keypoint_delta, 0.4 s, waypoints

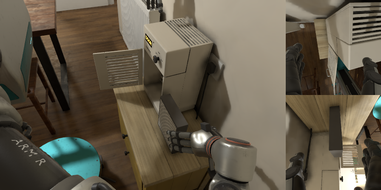R 164 557 361, -15 69 70, -97 4 -25, 126, tips 0 -75 145, 23 74 147, 0 74 147, -23 74 147. L 62 351 911, 10 96 -25, 17 -26 -95, 126, tips 0 76 145, 23 -74 147, 0 -74 147, -23 -74 147. Base. Camera 782, 0 71 70, 100 0 0

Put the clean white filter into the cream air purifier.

R509532492480497510484485496t500500500i500500500m500500500r500500500 L500500500
